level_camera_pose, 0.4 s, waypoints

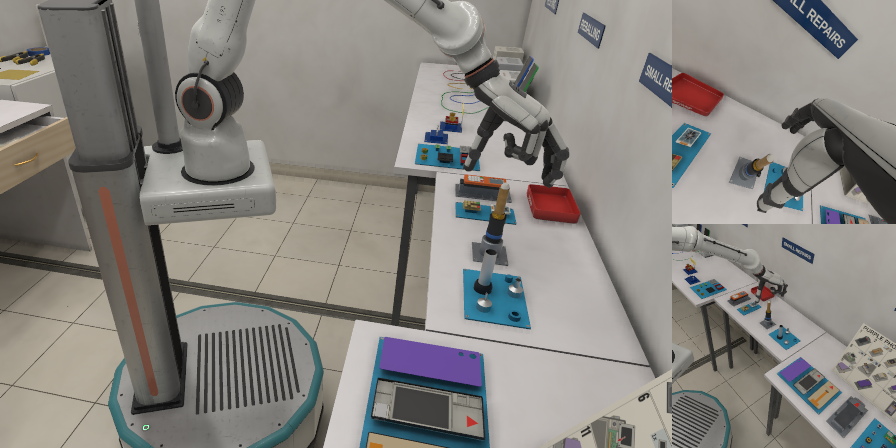R 363 406 897, 2 100 -1, 93 -2 -37, 133, tips 21 -12 176, 34 141 178, 9 144 178, -14 57 94, -30 56 85. Camera 621, 1 52 85, 100 -3 0
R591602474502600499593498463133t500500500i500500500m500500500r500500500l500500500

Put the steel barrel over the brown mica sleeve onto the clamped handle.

R589604467502600499599498485094t500521500i500479500m500480500r500500499
